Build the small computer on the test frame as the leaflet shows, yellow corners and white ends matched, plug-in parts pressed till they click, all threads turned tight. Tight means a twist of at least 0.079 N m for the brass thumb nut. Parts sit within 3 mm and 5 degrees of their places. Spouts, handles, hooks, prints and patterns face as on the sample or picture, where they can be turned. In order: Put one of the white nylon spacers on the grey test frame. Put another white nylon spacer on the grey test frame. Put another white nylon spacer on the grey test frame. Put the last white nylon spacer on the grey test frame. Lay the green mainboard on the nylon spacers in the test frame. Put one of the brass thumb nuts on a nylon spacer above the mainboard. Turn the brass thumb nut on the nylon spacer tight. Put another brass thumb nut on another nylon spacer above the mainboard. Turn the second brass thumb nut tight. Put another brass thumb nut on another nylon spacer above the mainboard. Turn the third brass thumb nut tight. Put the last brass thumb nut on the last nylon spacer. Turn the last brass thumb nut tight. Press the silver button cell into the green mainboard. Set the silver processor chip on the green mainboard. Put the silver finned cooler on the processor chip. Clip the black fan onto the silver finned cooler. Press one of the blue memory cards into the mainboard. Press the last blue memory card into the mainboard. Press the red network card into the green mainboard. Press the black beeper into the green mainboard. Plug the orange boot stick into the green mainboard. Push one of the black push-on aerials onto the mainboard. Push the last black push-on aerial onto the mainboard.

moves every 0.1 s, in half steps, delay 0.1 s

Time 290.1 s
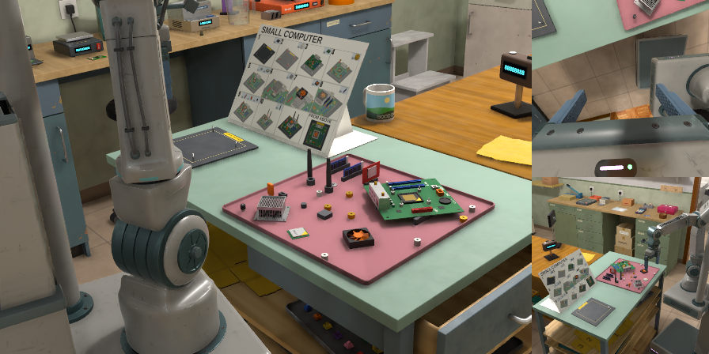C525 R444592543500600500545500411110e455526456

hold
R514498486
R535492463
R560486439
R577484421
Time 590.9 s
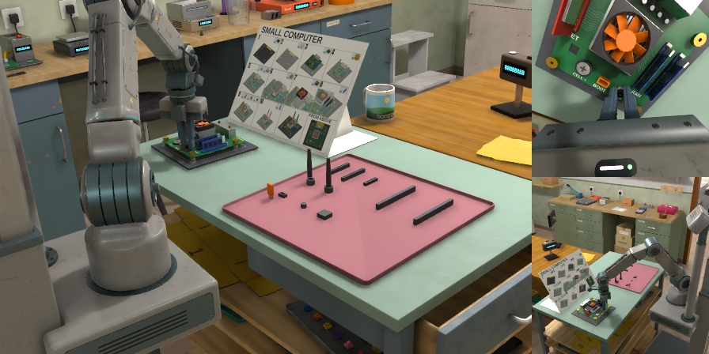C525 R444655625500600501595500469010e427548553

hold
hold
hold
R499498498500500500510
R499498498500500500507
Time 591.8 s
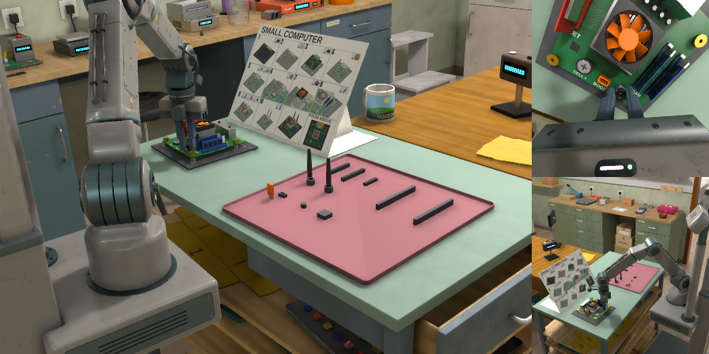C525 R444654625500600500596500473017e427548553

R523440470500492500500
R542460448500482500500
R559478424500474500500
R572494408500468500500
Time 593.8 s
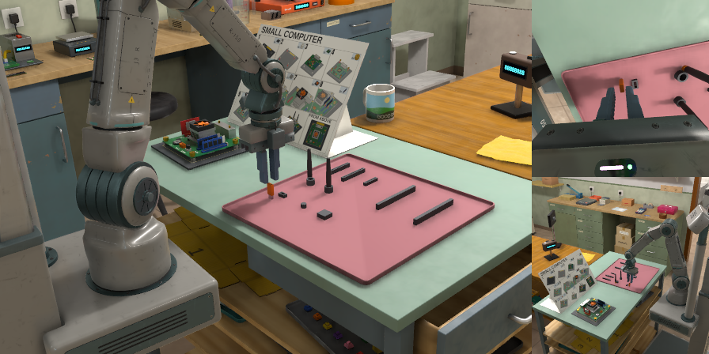C525 R495650557500600500583500556017e447530516

hold
R501510502500504500500
R501520504500508500500
R501526504
R501526502
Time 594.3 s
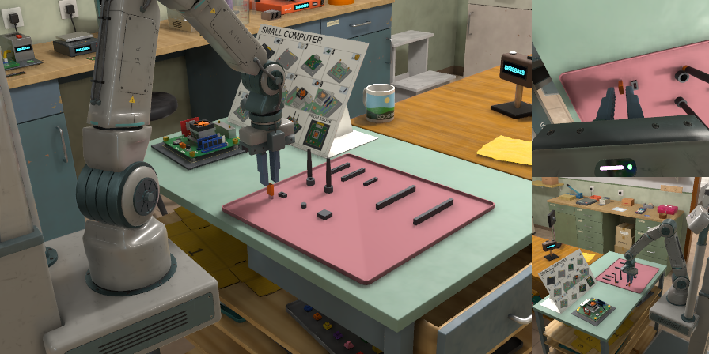C525 R496652558500600500584500554017e448531518

R500524500
R500518500
R500512500
R500506500
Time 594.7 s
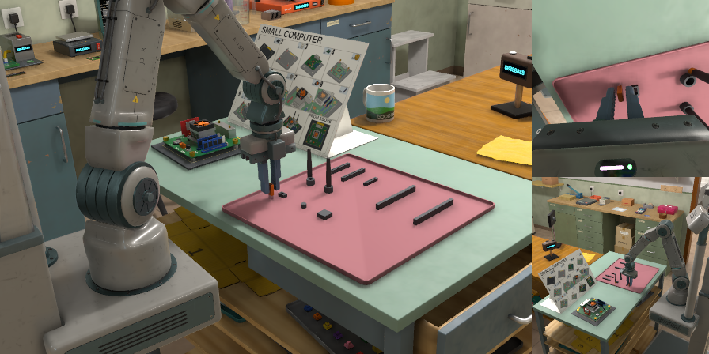C525 R496656558500600500585500553017e450532521

R500504500
hold
R500500500502502499484
hold
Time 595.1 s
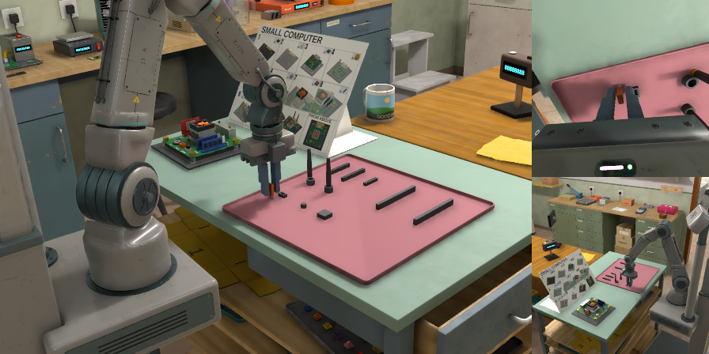C525 R496658558500600500585500553017e450533522

R499500498500500500500
hold
R500500500
hold
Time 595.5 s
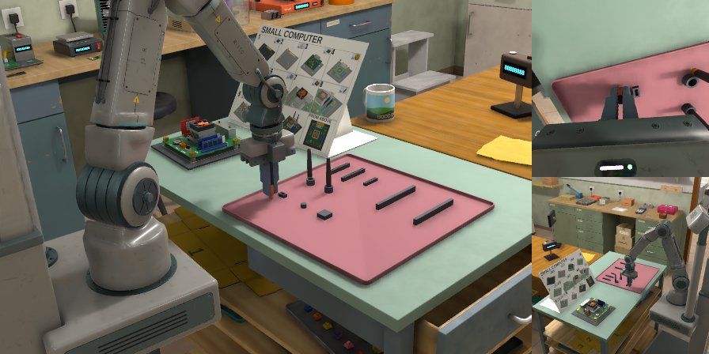C525 R496658558500600500585499553006e450533522

hold
R499468503
R495440508
R480430525
R463444548
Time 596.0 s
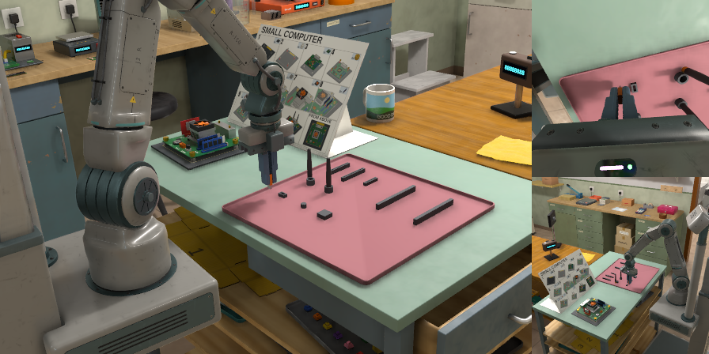C525 R495650559501600501585499553006e448531518

R441464576500498500500
R427482594
R420496603500498500500
R418500604501498502500
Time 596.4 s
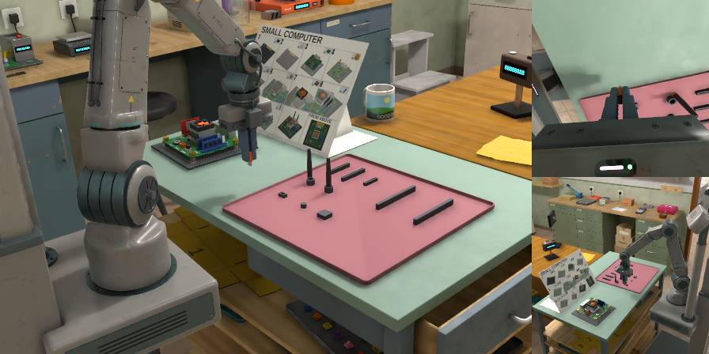C525 R483643575501600500585499553006e443530517

R418500604501496502500
R420500603e480522559
R420500605e474524561
R418500604502498499500
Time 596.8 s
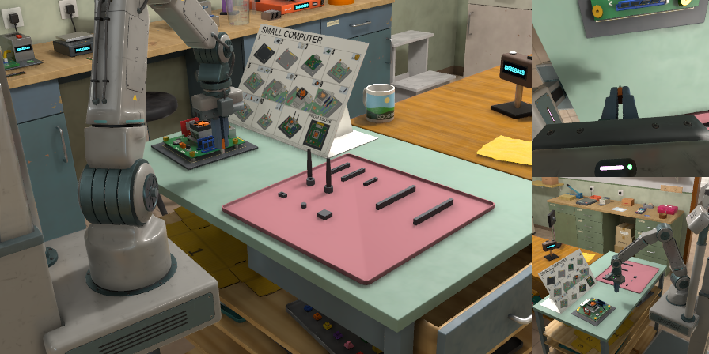C525 R466643597500600500583500555006e440533528

R420500603502496499500
R420502603
R423504600
R428510592501498502500
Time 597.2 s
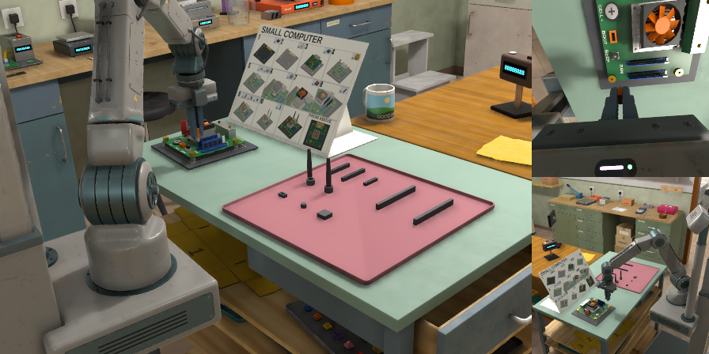C525 R450643618501600500583499556006e435540542

R445522570
R466532545
R484524521
R494510507
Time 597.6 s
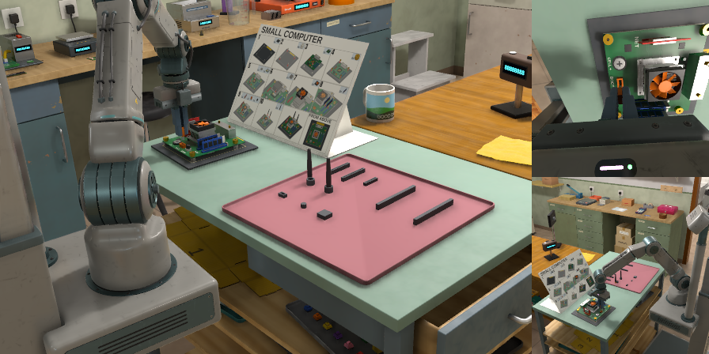C525 R440648631500600500582500557006e431548553

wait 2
R502500499
R502502499
R502506499
R499510498
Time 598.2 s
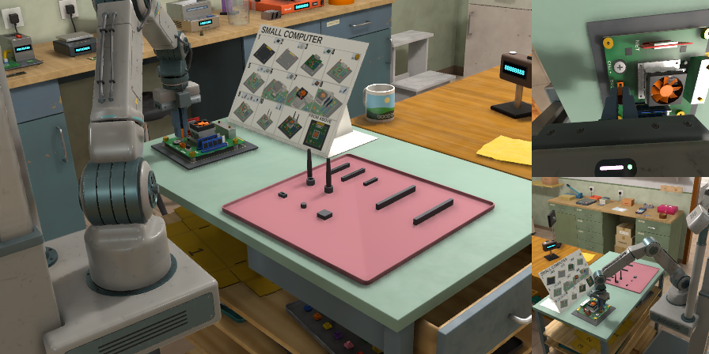C525 R439649632500600501582500557006e431549554

R499512498
R500512500
R502510499
R500512500
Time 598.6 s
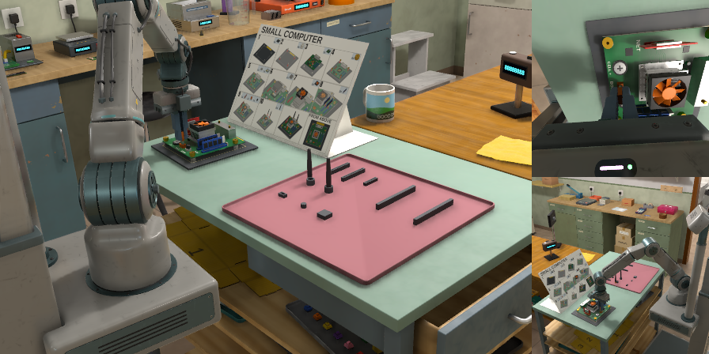C525 R439651632500600501582500557006e431550555

R500514500
R500514500
R501500502
R500500500
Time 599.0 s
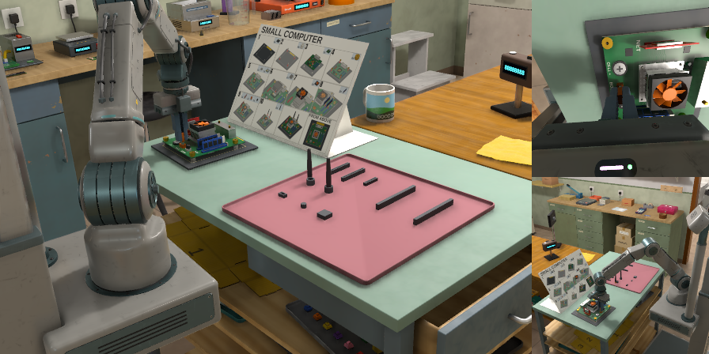C525 R439651632500600501582499557006e431550555

hold
hold
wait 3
R500508500
R500514500
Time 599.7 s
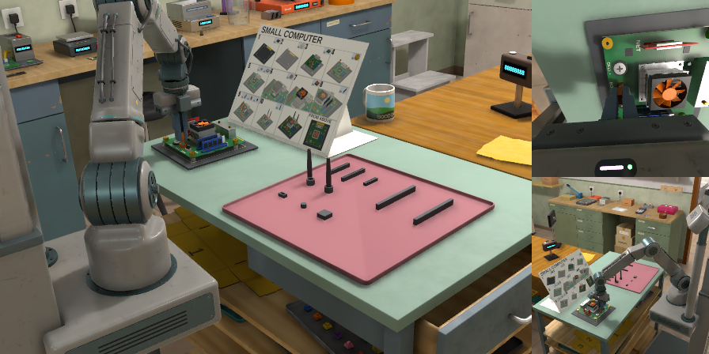C525 R439651632500600501582500557006e431550555

R500518500
R500522500
R500526500
R500530500
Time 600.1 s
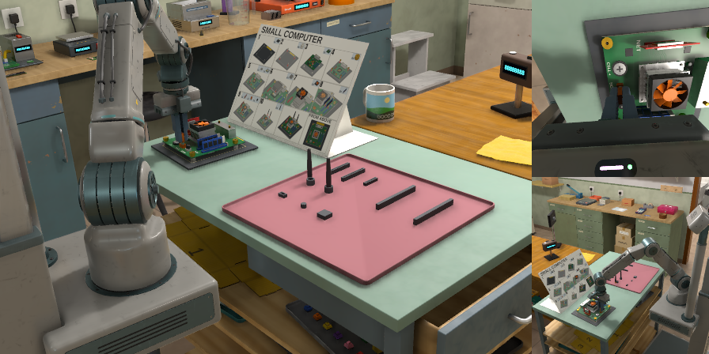C525 R439652632500600501582499557006e431550556

R500534500
R500538500
hold
R501502502500500500500
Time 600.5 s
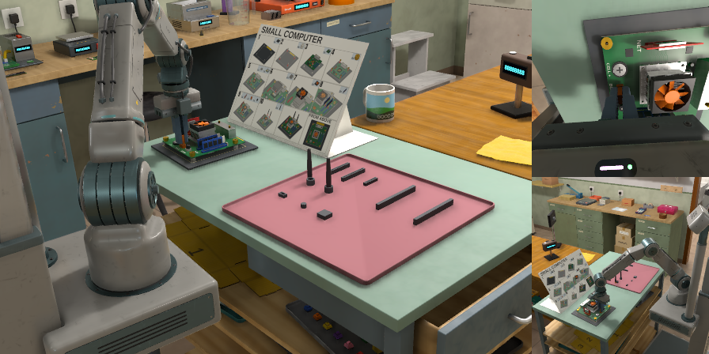C525 R439653632500600501582499557006e431550556

hold
hold
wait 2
R500500500500500500500
hold
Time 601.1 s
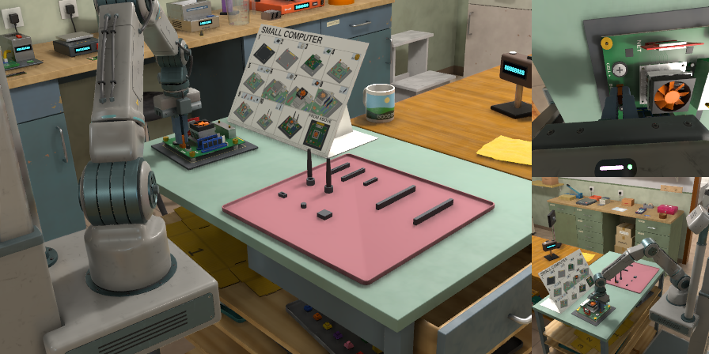C525 R439653632500600500582499557006e431550556

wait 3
R500500500500500500510
R500500500500500500507
hold
hold
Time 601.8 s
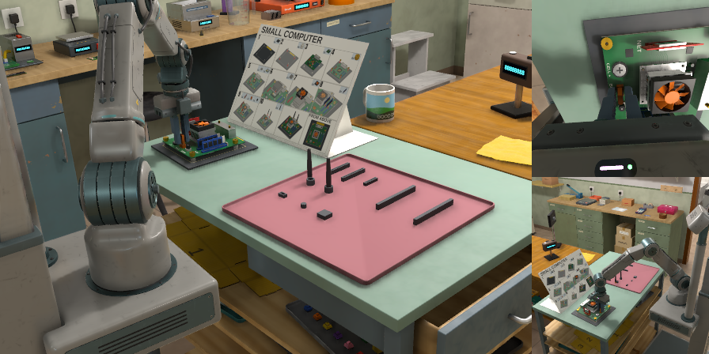C525 R439653632500600500582499557013e431550556

R500484500
R501456502
R507428497
R519414488
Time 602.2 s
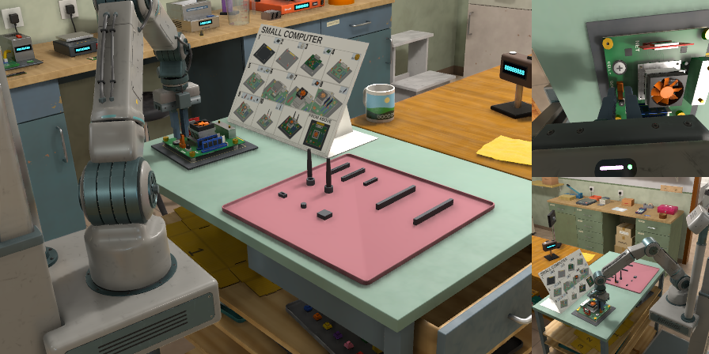C525 R439647632500600501582499557013e431549555

R541420472500500500508
R563442457
R585468442500498500500
R599488434
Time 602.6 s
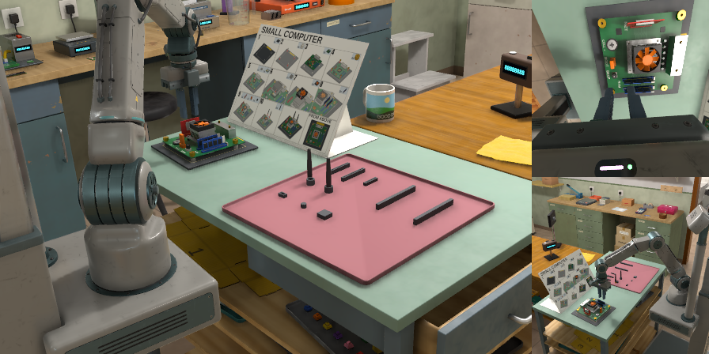C525 R449633625500600501582499557021e434543546

R606498430
R606500430
R606500430
R605500428500498500500e525488469
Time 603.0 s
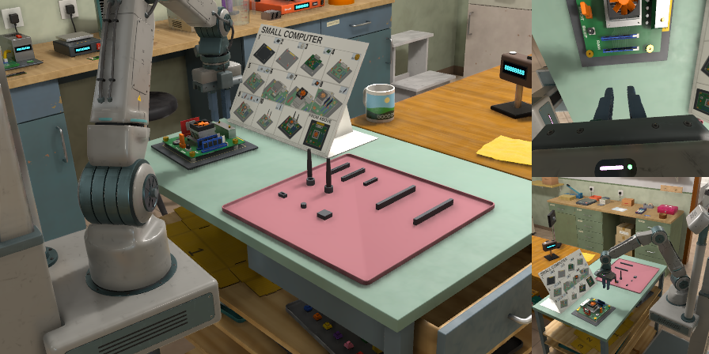C525 R470632611500600501581499558021e441538537

R607502427
R606500430
R607500427
R607500427497498499500
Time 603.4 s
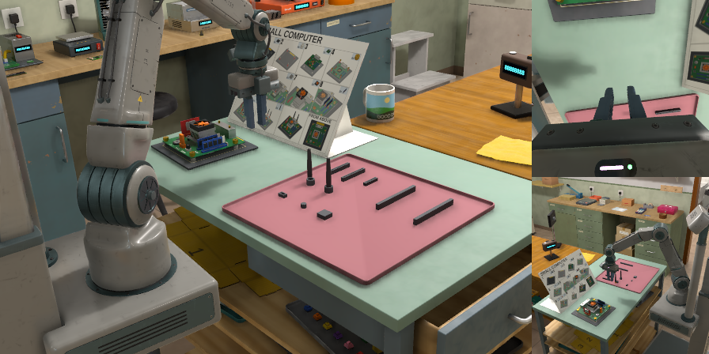C525 R492633596500600501581499559021e447535531

R603502429
R599508434
R582518445
R560530460
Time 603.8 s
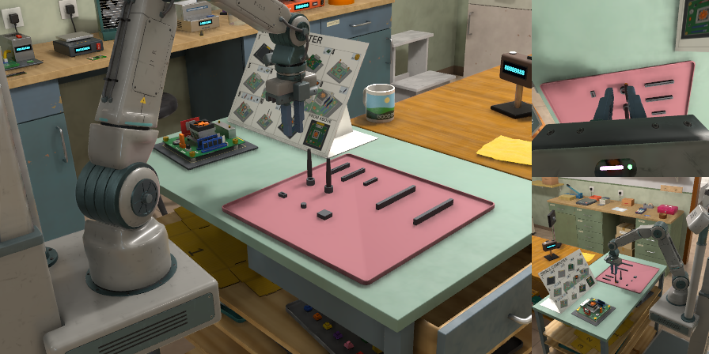C525 R513634582500600500580500560021e455536527

R533530479
R514518491
hold
R500498500
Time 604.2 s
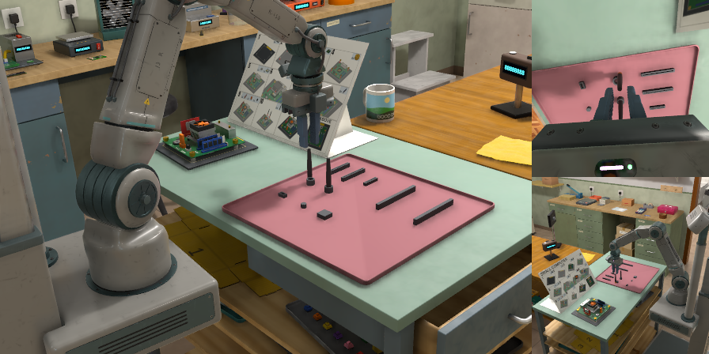C525 R519638578500600500580500560021e459538528

hold
R500512500
R499536498
R499554498e509514522
